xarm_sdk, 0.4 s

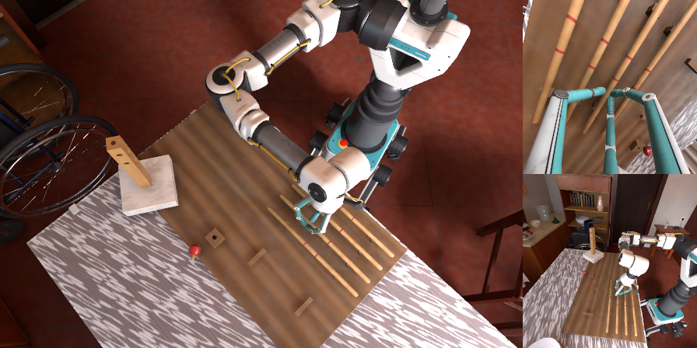R 584 -1 39, 25 -7 -97, 93 -24 26, 5, tips 0 -16 199, 4 4 199, -4 4 199. Base. Camera 875 24 1083, -31 -19 -93, -53 85 0
arm.set_servo_cartesian([584.0, -1.0, 39.1, 164.9, 0.1, 75.4])
arm.set_gripper_position(26)
arm.move_thumb(0.0, -15.9, 198.9)
arm.move_index(4.2, 3.9, 198.9)
arm.move_middle(-4.2, 3.9, 198.9)
base.move(0.0, 0.0, 0.0)

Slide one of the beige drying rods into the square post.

arm.set_servo_cartesian([583.9, -0.7, 72.2, 164.9, 0.0, 75.4])
arm.set_gripper_position(29)
arm.move_thumb(0.0, -2.3, 194.4)
arm.move_index(-10.9, -6.0, 191.2)
arm.move_middle(11.5, -6.9, 191.2)
base.move(0.1, 0.2, 0.0)
